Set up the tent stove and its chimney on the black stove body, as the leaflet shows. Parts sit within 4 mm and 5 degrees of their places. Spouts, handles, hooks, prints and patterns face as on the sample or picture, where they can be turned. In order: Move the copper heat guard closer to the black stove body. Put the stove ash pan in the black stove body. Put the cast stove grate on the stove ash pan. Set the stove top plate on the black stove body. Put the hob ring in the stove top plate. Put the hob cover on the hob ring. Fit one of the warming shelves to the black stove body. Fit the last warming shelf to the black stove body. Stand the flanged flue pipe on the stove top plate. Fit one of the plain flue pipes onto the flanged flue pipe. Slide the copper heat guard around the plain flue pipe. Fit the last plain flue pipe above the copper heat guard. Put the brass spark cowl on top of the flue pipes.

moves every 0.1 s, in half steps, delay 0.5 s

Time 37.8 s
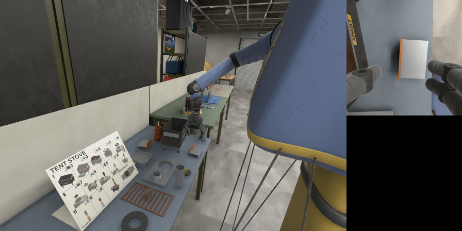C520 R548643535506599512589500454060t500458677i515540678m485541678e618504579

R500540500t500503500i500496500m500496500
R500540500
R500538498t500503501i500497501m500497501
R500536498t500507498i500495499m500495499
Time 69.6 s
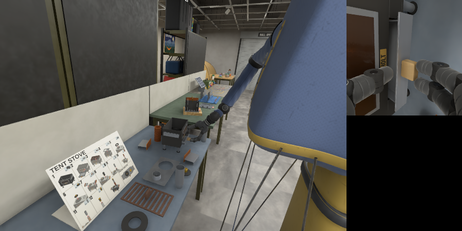C520 R542657559431571518568571481036t500470676i515528678m485528678e656507575

Ri500498499
Rm500497499
R498496498502500502500i500497499
Rm500496499
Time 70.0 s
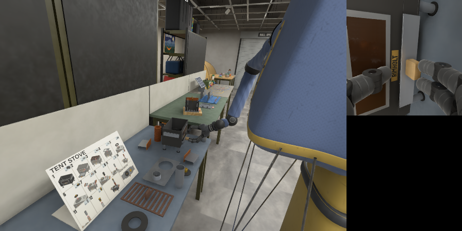C520 R541657560414547522545588487039t500469676i515530678m485531678e650519573

Ri500497500
R502494496i500497500
R515490493
R527476486i500497500
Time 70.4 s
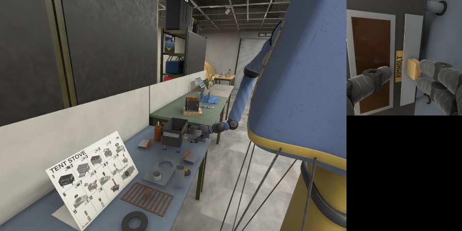C520 R540656560412543523541590488039t500469676i515531677m485530678e650521573

R528446474
R513422457t500499500i500501500m500502500
R489418431i500503501m500503501
R470428410500500500500t500498501
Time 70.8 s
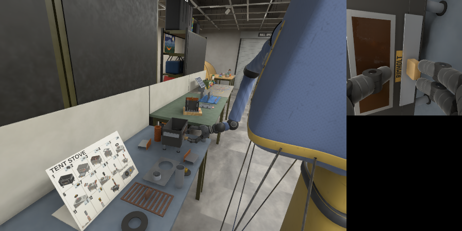C520 R540656560412542523541591488038t500469676i515530678m485530678e650521572

R457446395496498496500m500502501e484502503
R451458390493498491500e472508504
R447470390489498487500i500501500m500501500e466508506
R446478388487496483500e464508506
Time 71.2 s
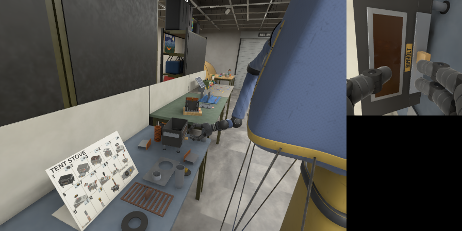C520 R544645554412542523540591488037t500469676i515528677m485528677e658514573

R446482388485496479500e455506507
R446488388482496477500e447506506
R441492390482496475500e435500510
R441498392480494473500e421496509
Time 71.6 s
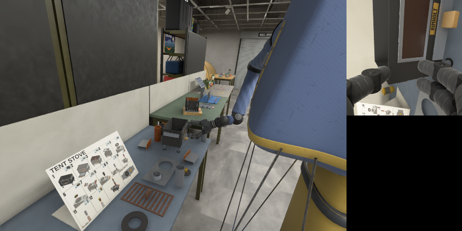C520 R534634533414547521545588485041t500467677i515530678m485530678e653515574

R443500394480494473500e409494508
R447502400480496473500e393488507
R449504402480496473500e378486502
R447506400480496473500e360488494
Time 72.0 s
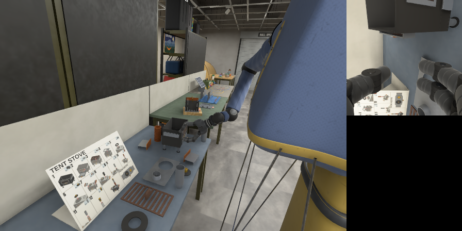C520 R523632510422561514557579477041t500467677i515531678m485531678e640518575

R445508400480496471500e345490483
R443512398480496469500e330490470
R441514396480496469500e328492458
R441516392480496469500e337496449
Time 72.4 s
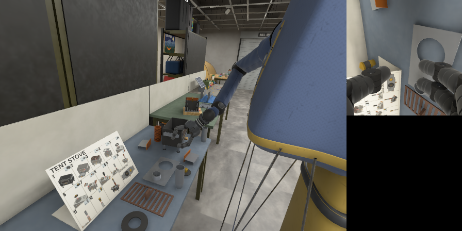C520 R511633488434575502571563469041t500467677i515531678m485531678e618518576

R441516392480496469500
R441518392480496469500
R443522392482498471500e379518430
R443522392484498475500e389520426
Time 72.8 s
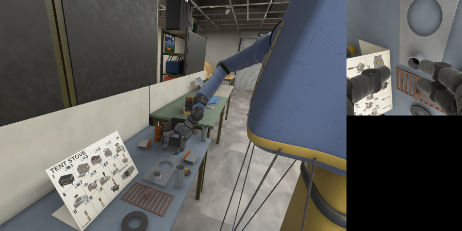C520 R500636467449585489582544464041t500467677i515531678m485531678e584518570

R445524394485498479500e403526425
R451526402487498481500
R467532432491498487500
R482534465494498494500
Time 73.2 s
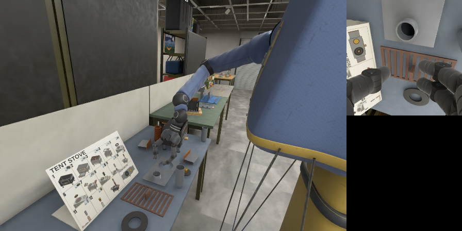C520 R488641445468592475590520461041t500467677i515531678m485531678e556521557

R497526490
hold
hold
hold
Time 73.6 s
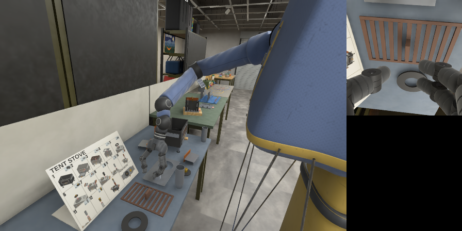C520 R477646425483592466592503461041t500467677i515531678m485531678e538527543

R500516498t500503500i500497500m500497500
R502536500t500504499i500497499m500497499
R504558500t500512497i500491498m500491498
R504568502502500500500t500504499i500497499m500497499e505536484
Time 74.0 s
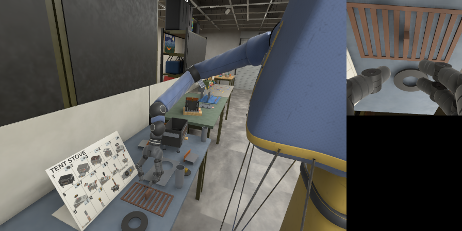C520 R476651423485592464592500462041t500467677i515531678m485531678e538529541

R504568500t500511497i500491498m500491498e503532484
R502554498t500496502i500502501m500502501
R502540498
R500528500
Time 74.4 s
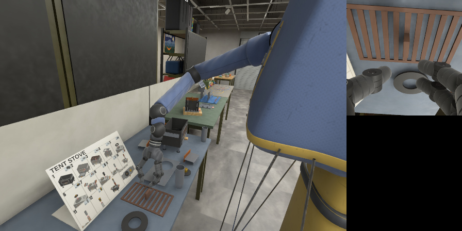C520 R476656423485592464592500462036t500470676i515529678m485529678e539533540

R504514498
R502504498
hold
hold
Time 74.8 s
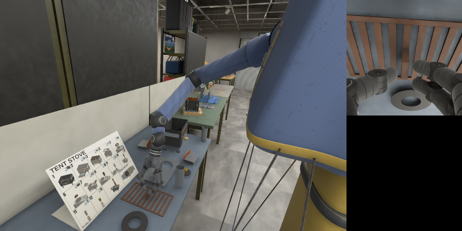C520 R476669423485592464592500462025t500477675i515523677m485523677e539539537

Rt500505500i500496500m500496500
hold
Rt500506500i500496500m500496500
Rt500506500i500496500m500496500
